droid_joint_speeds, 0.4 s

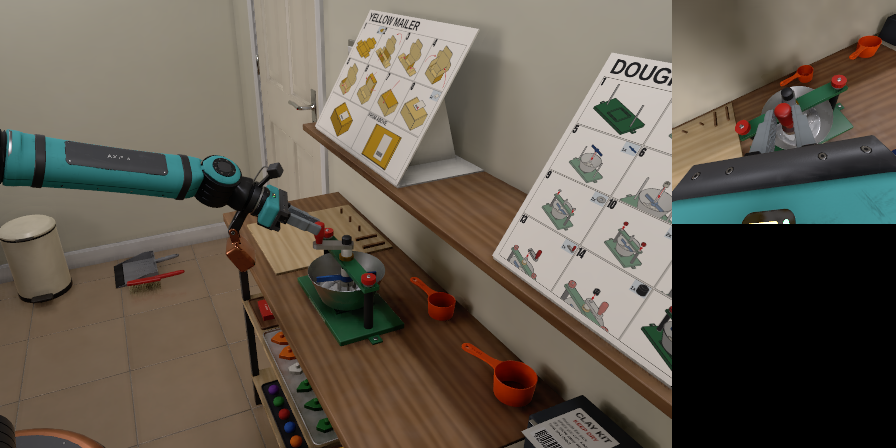R joints -15 -3 112 -59 25 -111, 782 106 201, 85 -15 -51, -17 -98 0, 23. Base. Camera 557 -899 722, 23 86 -45, 96 -27 -2

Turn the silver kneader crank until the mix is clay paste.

[0.05, 0.33, -0.38, 0.13, -0.02, -0.16, 0.84, 0.000, 0.000, 0.000]
